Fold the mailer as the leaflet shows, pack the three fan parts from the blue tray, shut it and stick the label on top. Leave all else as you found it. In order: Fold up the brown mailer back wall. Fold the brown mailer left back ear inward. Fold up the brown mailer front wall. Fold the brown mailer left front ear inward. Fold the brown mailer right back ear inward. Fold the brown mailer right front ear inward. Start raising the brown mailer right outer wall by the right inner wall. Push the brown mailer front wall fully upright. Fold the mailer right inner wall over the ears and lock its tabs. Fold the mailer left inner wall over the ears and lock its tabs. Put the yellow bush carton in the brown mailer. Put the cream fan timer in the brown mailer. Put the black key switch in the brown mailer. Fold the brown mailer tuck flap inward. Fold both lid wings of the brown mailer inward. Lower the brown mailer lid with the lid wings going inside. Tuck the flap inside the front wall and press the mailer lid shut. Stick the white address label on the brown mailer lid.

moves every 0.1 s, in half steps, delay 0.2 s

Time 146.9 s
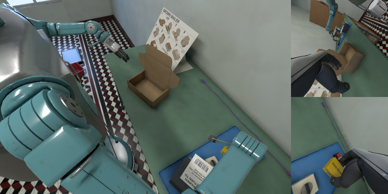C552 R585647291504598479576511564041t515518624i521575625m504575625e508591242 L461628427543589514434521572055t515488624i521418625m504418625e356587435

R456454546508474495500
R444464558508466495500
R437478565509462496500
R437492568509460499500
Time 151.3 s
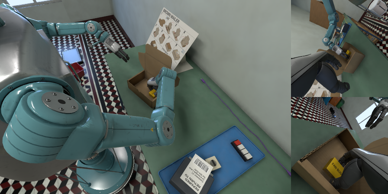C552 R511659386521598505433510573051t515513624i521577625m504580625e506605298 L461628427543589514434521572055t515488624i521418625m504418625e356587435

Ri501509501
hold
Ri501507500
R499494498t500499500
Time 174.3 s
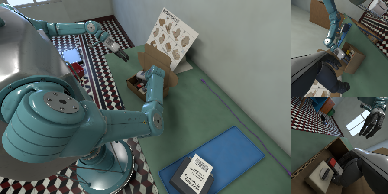C552 R492659403507598520433490573031t515523624i521568625m504569625e498608307 L461628427543589514434521572055t515488624i521418625m504418625e356587435

Rt500499500i500501500m500501500
Rt500499500i500502500m500502500
Rt500498500i500502500m500503500
Rt500497500i500503500m500503500
Rt500495500i500504500m500506500
Rt500495500i500504500m500507500
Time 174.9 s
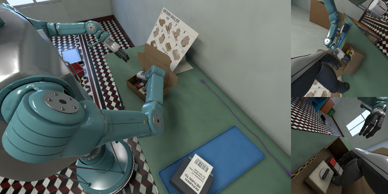C552 R492659403507598520433490573035t515521624i521571625m504571626e498608307 L461628427543589514434521572055t515488624i521418625m504418625e356587435

Rt500495500
hold
R500490500i500501500m501502499 L504494495497498499500
R499470498 L511484488494494499500
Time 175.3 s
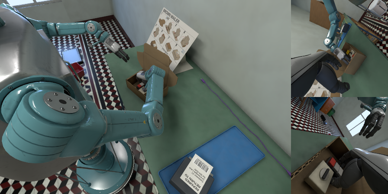C552 R492659403507598520433490573045t515516624i521575625m504578626e498608307 L461628427543589514434521572055t515488624i521418625m504418625e356587435

R503450486501500502500t500502500m500499500 L519474481491490497500
R513438468m500498500 L522468476486488497500
R523436447504500502500 L525464472484486498500
R532440429505500504500t500502500m500498500 L526462471484486498500
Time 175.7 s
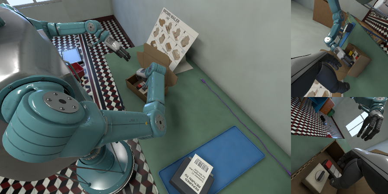C552 R494648398507598521433489573044t515517624i521575625m504577625e501607303 L465622423543590510429527565055t515488624i521418625m504418625e358588436

R533448419506500506500t500501500 L525462469486486497500
R532452422507500503500 L526464471486486497500
R526460438510500493500 L526464471486486497500
R517470460513502484500 L526464471484486498500
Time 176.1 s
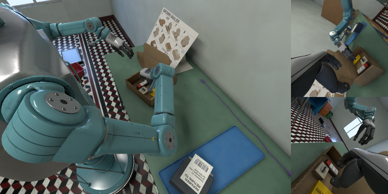C552 R500637383505596526433484573043t515518624i521575625m504575625e508606287 L471614416544590505423534554055t515488624i521418625m504418625e362590435

R509478480517504475500 L525462472484484498500
R505484490519504471500 L525462472483484496500
R502486492520504468500 L526464471485486495500
R502486492520504468500 L526464471486486497500
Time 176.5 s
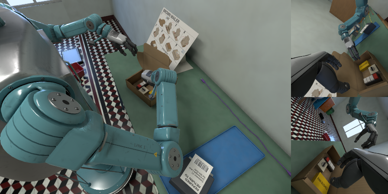C552 R503633379520591536433486573043t515518624i521575625m504575625e508606276 L476608411545589500419540543055t515488624i521418625m504418625e368594434

R502486492520504468500 L526462471486486497500
R503486493521504470500 L525464472484484498500
R503486493521504470500 L526464471484486498500
R505486492520504468500 L527466473486486497500
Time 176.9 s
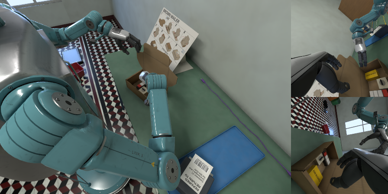C552 R504629378543576549432491573043t515518624i521575625m504575625e505608269 L482599404547588495416546528055t515488624i521418625m504418625e376599432

R505488492520504468500 L532472479489488498500
R503488493520506468500 L538480485492490498500
R503488493520506468500 L545488492493494497500
R503486493520504468500 L549494499494496499500
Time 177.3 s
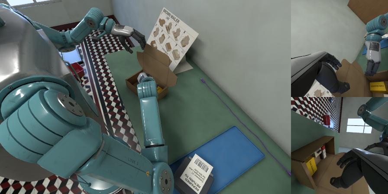C552 R506626377558559556433496574043t515518624i521575625m504575625e499611263 L488594400548587492415549518055t515488624i521418625m504418625e387602429

R507484503519504471500 L554500506
R510480520515504476500 L556504509
R512478537511502483500 L551506509
R513478549e501512549 L544504509
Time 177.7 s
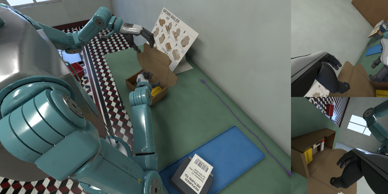C552 R508621379571536561435500576043t515518624i521575625m504575625e493615261 L500594401549587491415550516055t515488624i521418625m504418625e396602427

R510482541 L528504506
R505490523 L513502501
L503500501
hold
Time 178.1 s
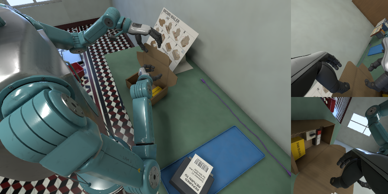C552 R509618386571534561435500576043t515518624i521575625m504575625e493616269 L505594402549587491415550516055t515488624i521418625m504418625e401602426

hold
hold
Re476514504
Re451526508
Re435532514
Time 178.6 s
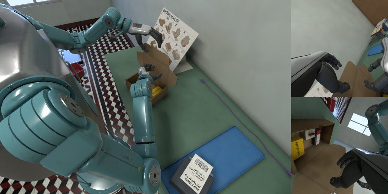C552 R509618385571534561435500576043t515518624i521575625m504575625e492617269 L505594402549587491415550515055t515488624i521418625m504418625e401602426

Re431530519
Re430528524
Re433522525
hold
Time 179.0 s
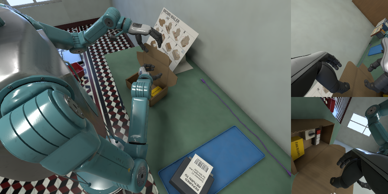C552 R509618385571535561435500576043t515518624i521575625m504575625e478623273 L505594402549587491415550515055t515488624i521418625m504418625e401602426

hold
hold
hold
hold
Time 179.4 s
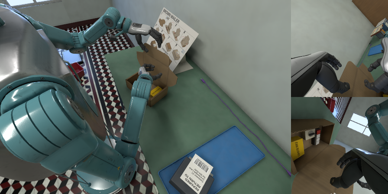C552 R509618385571534561435500576043t515518624i521575625m504575625e473624275 L505594402549587491415550515055t515488624i521418625m504418625e401602426

R499498506t500495500i500505500m500505500 L494512506
R500498512t500494500i500506500m500507500 L492526510
R500498514 L491530508
R500500512 L491526501
R500498507i500501500 L485516491502500499500
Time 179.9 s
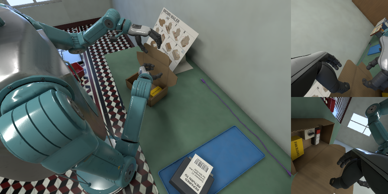C552 R509618387571534561435500576053t515513624i521581625m504581625e473625277 L504598404549587491415550515055t515488624i521418625m504418625e398603426

R501498504 L478508481504498499500
L475508476506498501500
L474508474506498501500
L472510475506498501500i500503500
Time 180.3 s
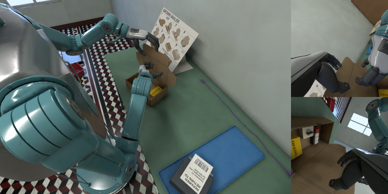C552 R509618388571534561435500576055t515512624i521581625m504582625e474624278 L500600400550586493415551516056t515488624i521416625m504418626e395605425

L475512476507498500500
L475516476510498501500i500504500
L475520476514498500500
L476526478518496498500i500505500
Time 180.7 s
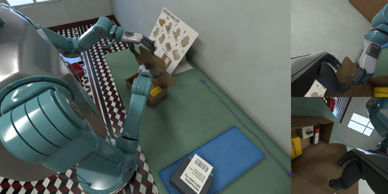C552 R509618388571534561435500576055t515512624i521581625m504582625e474624278 L495601396551586498416551517056t515488624i521416625m504418626e391608422

L479530478518496498500m500501499
Rm499500501 L480536480521496499500i500507500
R501502502 L484536482519494500500m500502499
R494510494500500500500 L494522494513496501500i500508501
